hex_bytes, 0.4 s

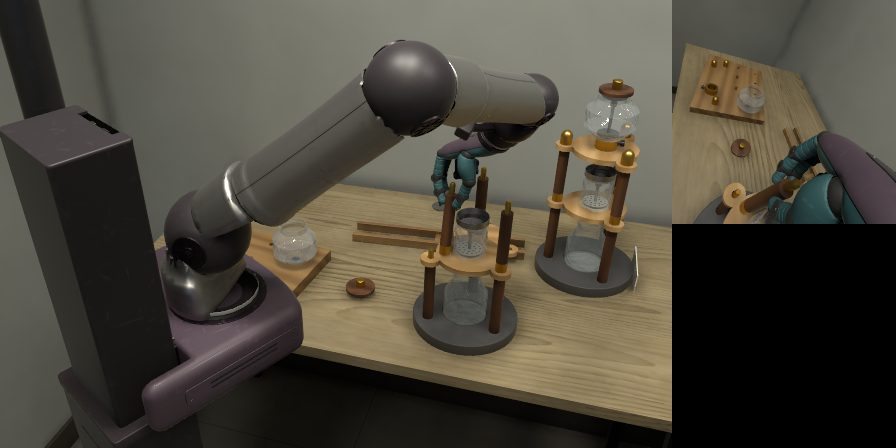R 181 582 1023, -9 99 -8, -56 1 83, 12, tips 16 34 124, 23 61 125, 6 61 125, -9 40 60, -21 40 54. Base. Camera 848, -2 52 85, 100 3 0

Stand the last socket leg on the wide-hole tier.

8B47FE7137DB6E87FEFFF8008008008008008008008008008018067EC7FE80A7EC800800800
